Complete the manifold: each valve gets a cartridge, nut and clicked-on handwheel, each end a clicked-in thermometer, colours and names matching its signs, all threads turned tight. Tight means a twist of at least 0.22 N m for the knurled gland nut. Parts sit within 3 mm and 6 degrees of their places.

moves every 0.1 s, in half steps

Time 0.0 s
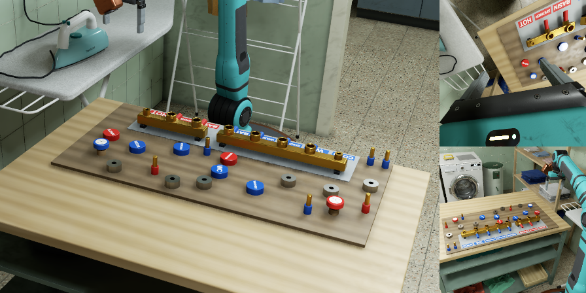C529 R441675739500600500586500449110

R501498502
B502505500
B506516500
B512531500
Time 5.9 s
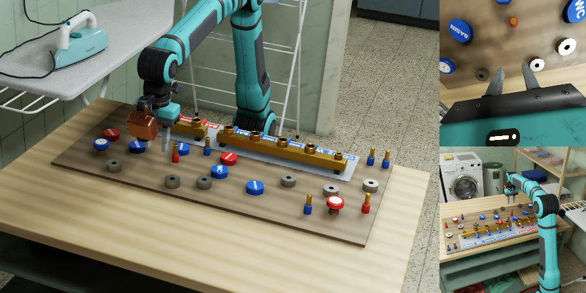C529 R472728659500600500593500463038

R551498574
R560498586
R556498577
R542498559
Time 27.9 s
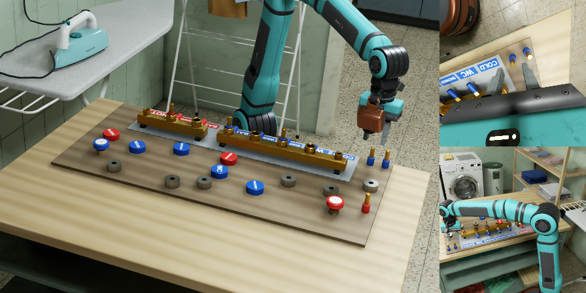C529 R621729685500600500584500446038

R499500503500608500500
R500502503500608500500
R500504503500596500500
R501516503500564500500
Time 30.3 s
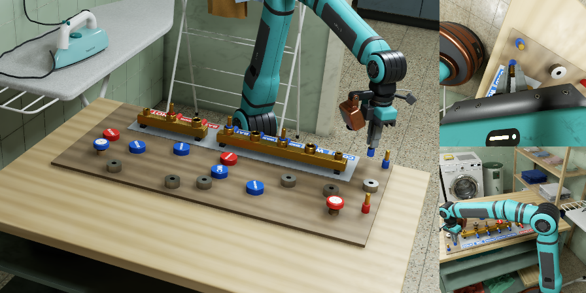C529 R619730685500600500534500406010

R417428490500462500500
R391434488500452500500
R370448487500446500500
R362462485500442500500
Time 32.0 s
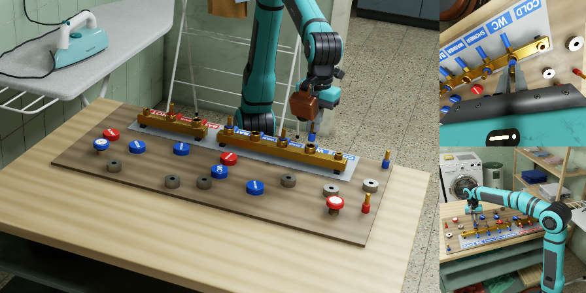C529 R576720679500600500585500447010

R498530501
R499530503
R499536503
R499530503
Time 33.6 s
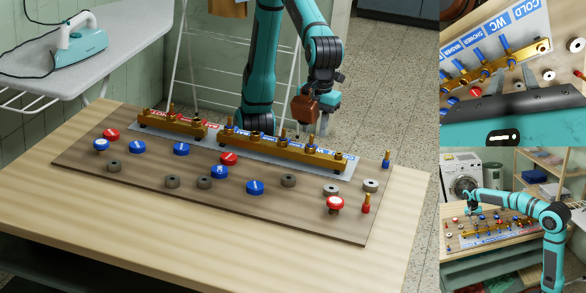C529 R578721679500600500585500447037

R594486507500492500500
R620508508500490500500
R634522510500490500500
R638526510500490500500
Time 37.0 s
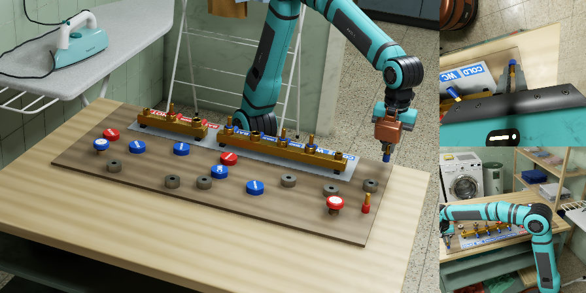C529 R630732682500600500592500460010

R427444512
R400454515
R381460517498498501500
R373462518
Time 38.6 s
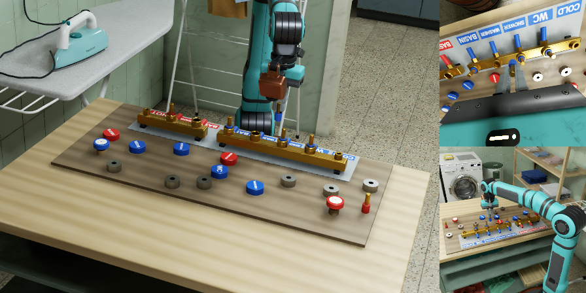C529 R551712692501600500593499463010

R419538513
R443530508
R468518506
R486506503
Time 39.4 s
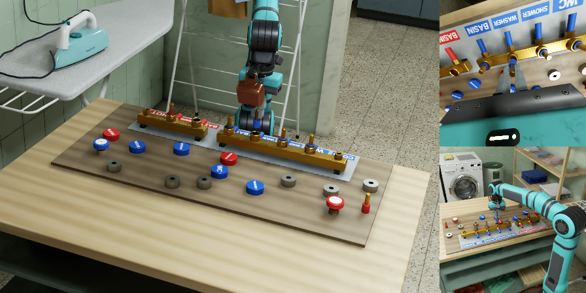C529 R539719694500600499593500463010

R500534500
R499530503
R499532503
R499536503
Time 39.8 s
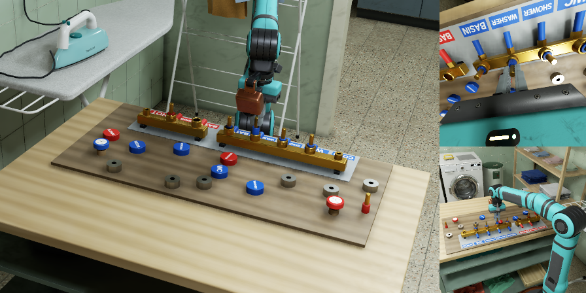C529 R539725694500600500593500463010

R501530502
R501516502
hold
hold
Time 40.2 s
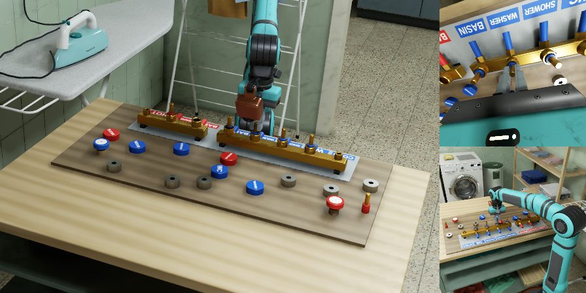C529 R539728694500600500593500463010

R499500503502500499527
hold
R499498503500500500500
hold
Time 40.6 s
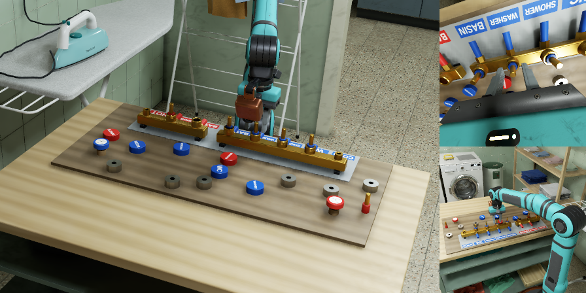C529 R539728694500600500593500463037

R501492502
R501470502
R502446499
R512434491
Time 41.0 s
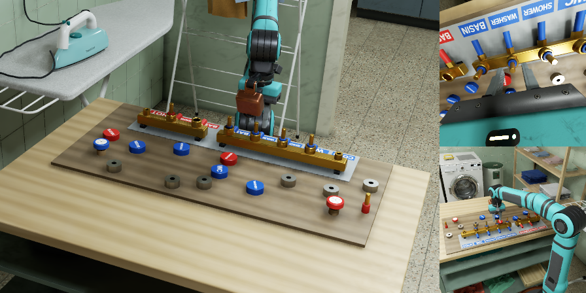C529 R539725693500600500593500463037

R525442477
R549464451
R571486429
R587502414
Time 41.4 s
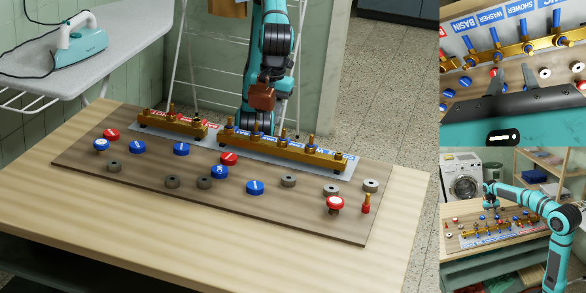C529 R548718685500600500593500463037

R593508410
R593510410
R593512408
R593514408
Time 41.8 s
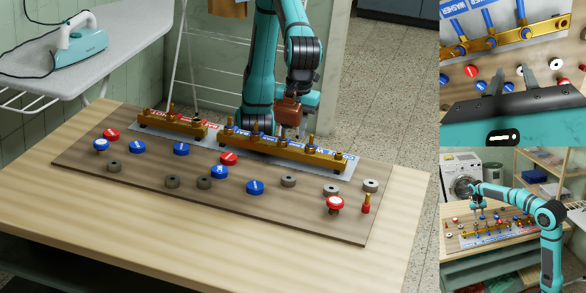C529 R564720668499600500593501463037

R593516408
R593516408
R591516408
R591514408
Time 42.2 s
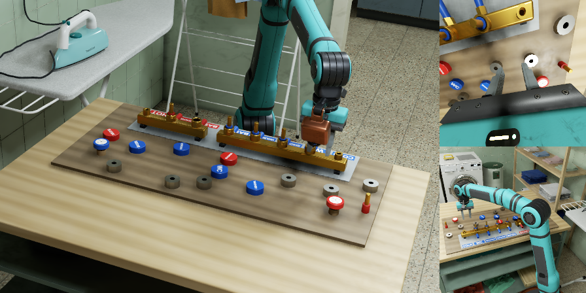C529 R579723652499600500593501463037

R593514410
R593516408
R591516410
R586516413
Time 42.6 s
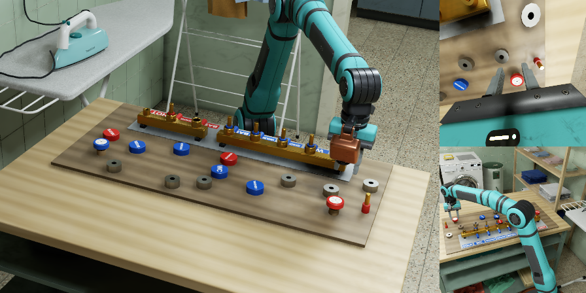C529 R593726638499600500593501463037

R579512422
R564510438
R547506456
R525502477
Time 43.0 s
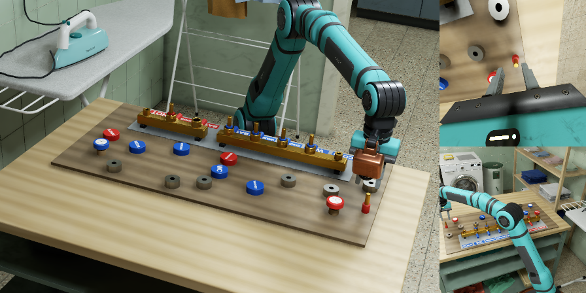C529 R605728626500600500593501463037

hold
R502498499
hold
hold
R499514503
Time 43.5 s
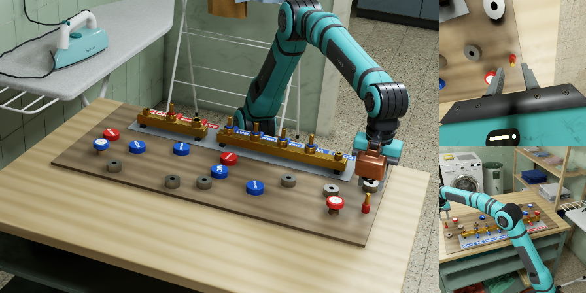C529 R607728625500600500593500463037

R499532503
R498548501
R498548501
R499538503
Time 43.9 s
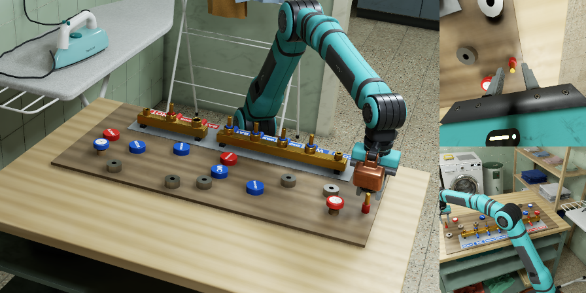C529 R607736624500600500593500463037

R499524503
R499510503
R499504503
hold
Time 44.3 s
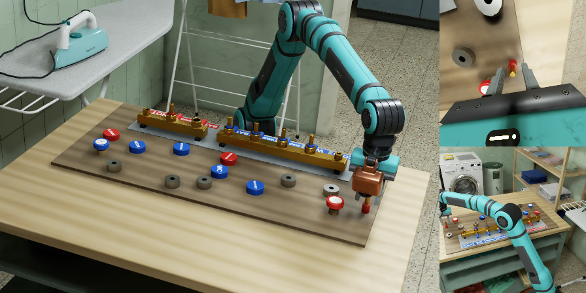C529 R606739624500600500593500463037

R499496503500500500463
hold
hold
hold
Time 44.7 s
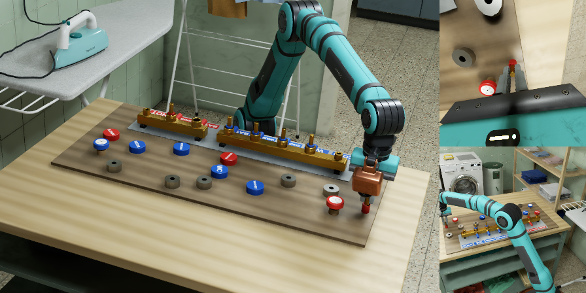C529 R606739624500600500593500463010

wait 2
R499470503
R496444506
R483430517
R465434531
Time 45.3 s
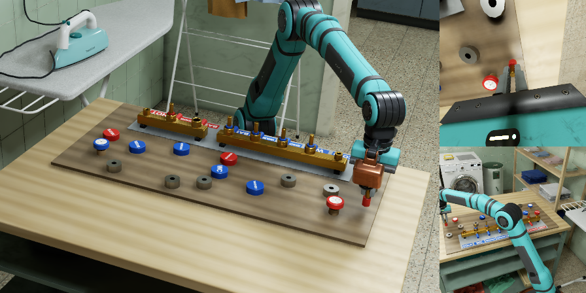C529 R606734625500600500593500463010

R435450553
R412462571
R396470584
R391472588
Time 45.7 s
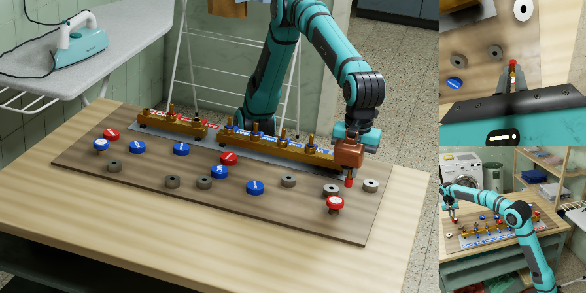C529 R593725635500600500593500463010

R389474589
R389474589
R389474589
R389474589
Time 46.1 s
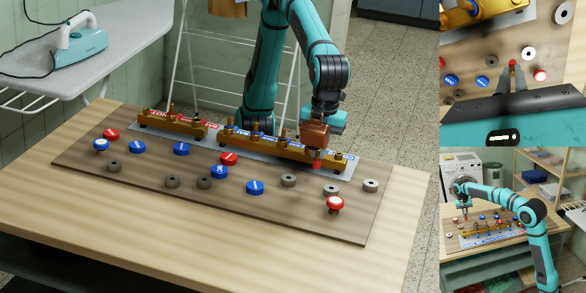C529 R576722648500600500593500463010

R389474589
R389472589
R389472589
R389472589
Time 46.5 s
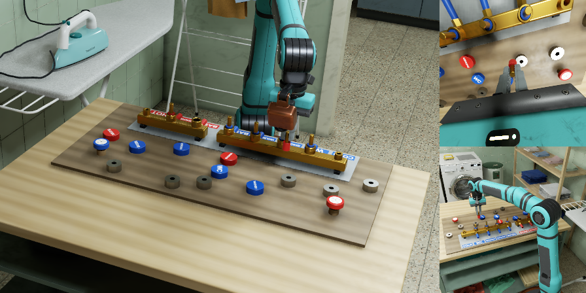C529 R555718665500600500593500463010

R389474589
R391474588
R391474588
R389474589
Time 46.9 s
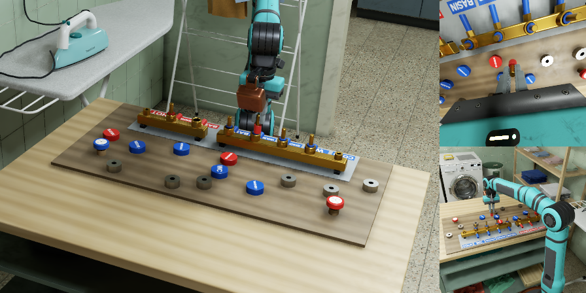C529 R536714679500600500593500463010

R389476589
R389482589
R389492589
R391506588
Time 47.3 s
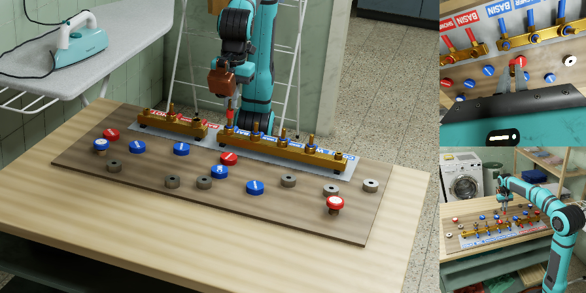C529 R517711694500600500593499463010

R396522584
R405534576
R425534560
R446526543
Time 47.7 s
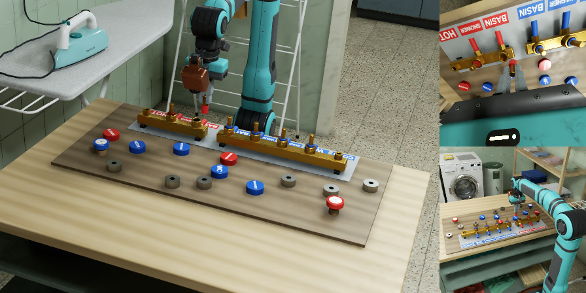C529 R502715706501600500593499463010

R469514525
hold
hold
hold
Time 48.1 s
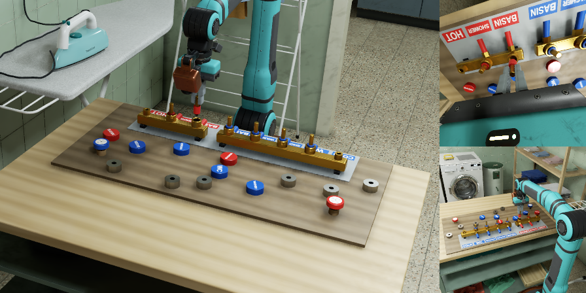C529 R497718710500600500593500463010

hold
R501498502
R501500502
R501514502
R501526502
R501532502
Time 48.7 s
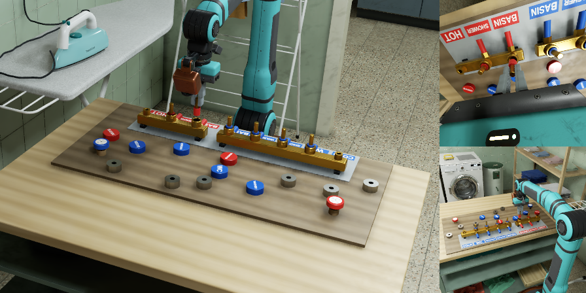C529 R497719710500600500593500463010

R501528502
R501532502
R501536502
R501532502
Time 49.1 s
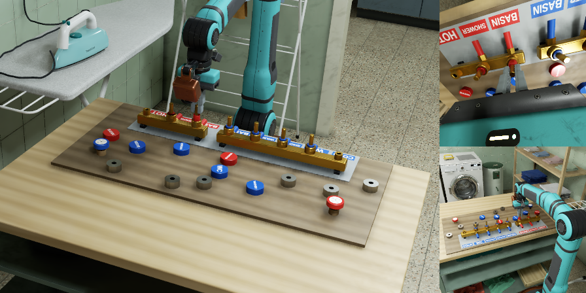C529 R497725710500600500593500463010

hold
hold
R501500502
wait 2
R501500502500500500527
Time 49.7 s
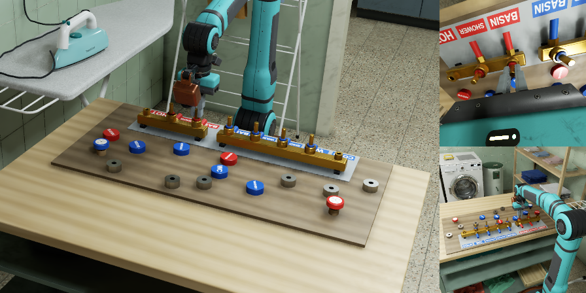C529 R497728710500600500593500463010

hold
hold
hold
R501482502500500500518
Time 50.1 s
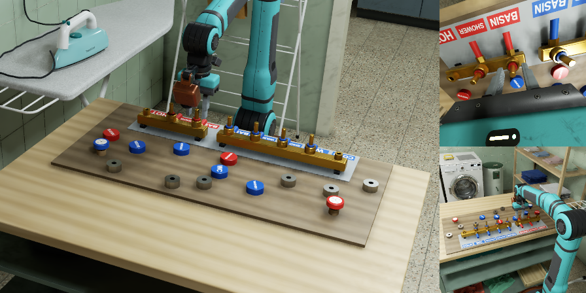C529 R497728710500600500593500463037

R501456502
R503438490500494500500
R505438474498488501500
R506458444500480500500
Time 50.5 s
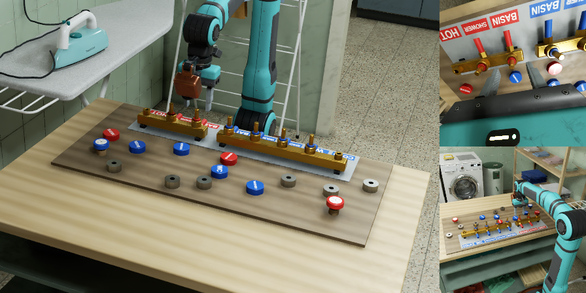C529 R497720709500600500594500466055

R510484411500472500500
R513508384500464500500
R516526371500458500500
R516534369500456500500
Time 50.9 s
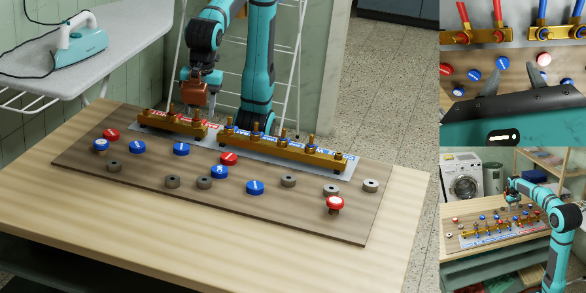C529 R499720691500600500599500485055

R516536370500454498500
R515536370500454498500
R515536370498452498500
R515536373498456500500
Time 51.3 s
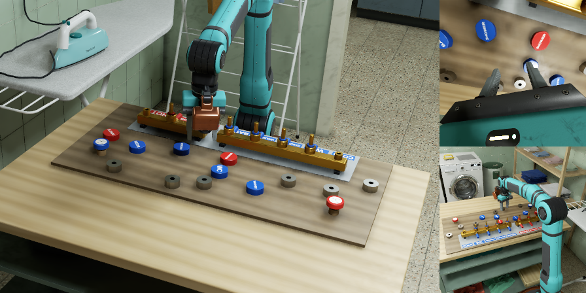C529 R501726671500600501600500509055

R515536379498458500500
R512530396498464500500
R508522421498472500500
R505512451498480499500
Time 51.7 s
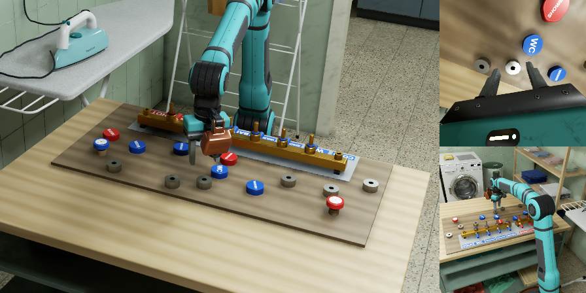C529 R504732649500600500594500534055

R502504477
hold
R500498500
hold
hold
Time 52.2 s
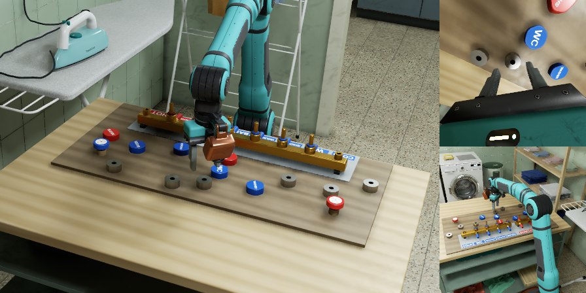C529 R504733646500600500592500538055

R499520502
R498540504
R498558504
R499558502500498500500
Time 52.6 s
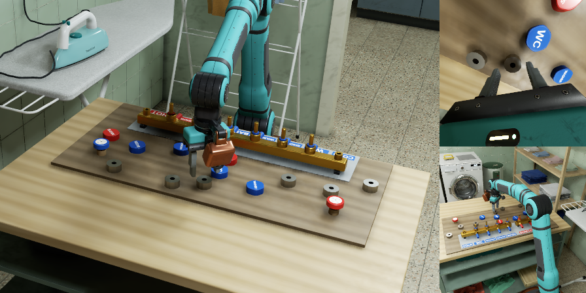C529 R504739646500600500592500538055

R499546502
R499530502
R498514504
hold
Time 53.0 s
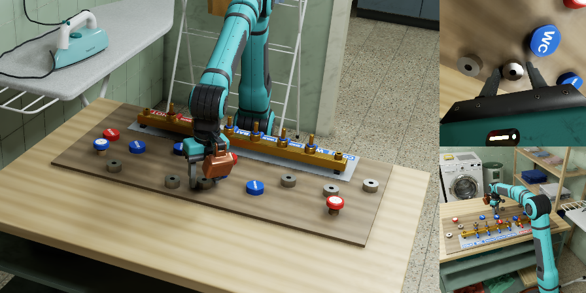C529 R504746646500600500592500539055

R499498502
R499496502500500500460
R499496502500500500460
R499496502500500500460
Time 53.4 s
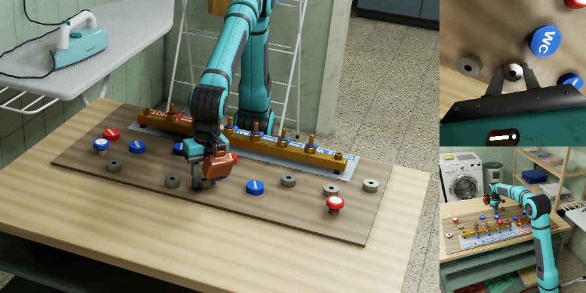C529 R504746646500600500592500539039

R499496502500500500490
R499496502500500500490
R501496503500500500490
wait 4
R499470502500496500500
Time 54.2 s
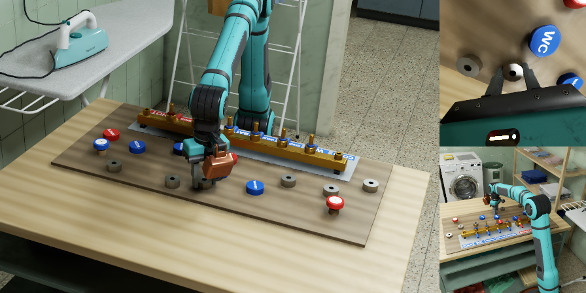C529 R504746646500600500592500539039

R502444505500486500500
R510426517500460500500
R522428534498430499500
R539438559500406500500
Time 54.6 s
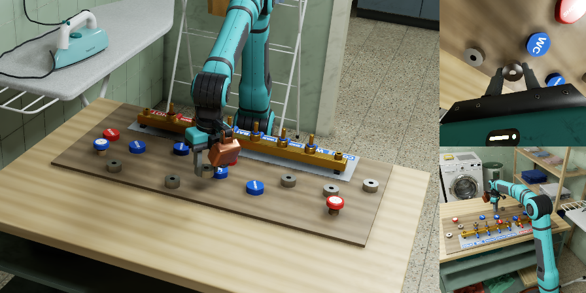C529 R506736648500600500583500556039

R555444579500390500500
R567448595500382500500
R572450599500376500500
R571450601500372500500
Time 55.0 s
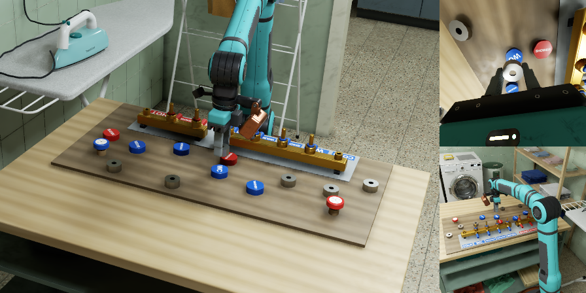C529 R516728662499600500529501596039

R571452602502370499500
R571452601502370498500
R571454601502372498500
R570464597501376498500
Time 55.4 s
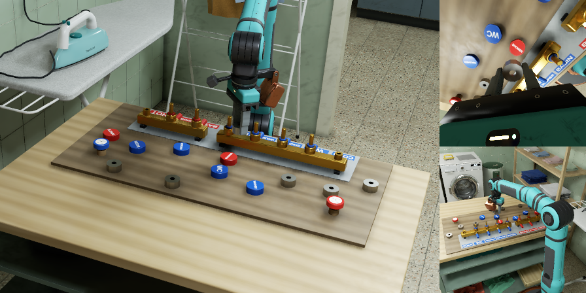C529 R528720679500600500455500589039

R564478591500380500500
R553490573500390500500
R537496553500402500500
R522498531502434499500
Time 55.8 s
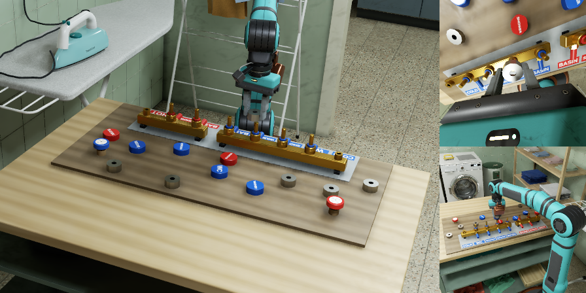C529 R538717692500600499409500542039

hold
R502498506500490500500
hold
hold
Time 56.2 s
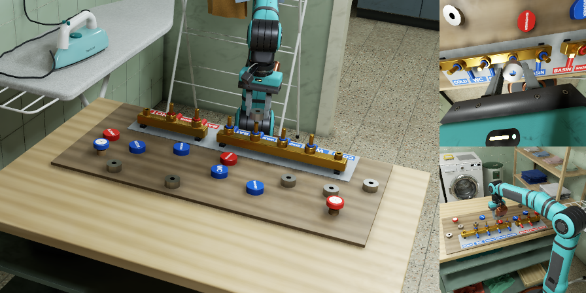C529 R539718694500600500404500528039

hold
R501506502
R501518502
R501524502
